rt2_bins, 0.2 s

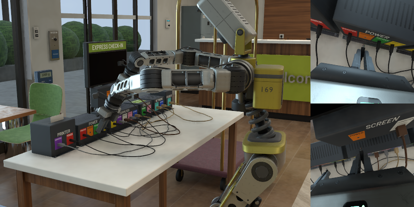R 637 -73 180, 49 -10 -87, -20 -98 0, 11. L 634 153 65, 49 -8 -87, -15 -99 0, 11. Base. Camera -148 1686 523, 32 -93 -20, -95 -32 0

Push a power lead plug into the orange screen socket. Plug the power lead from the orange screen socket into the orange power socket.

0 136 127 127 128 129 131 255 132 127 121 128 127 123 255 128 128 128
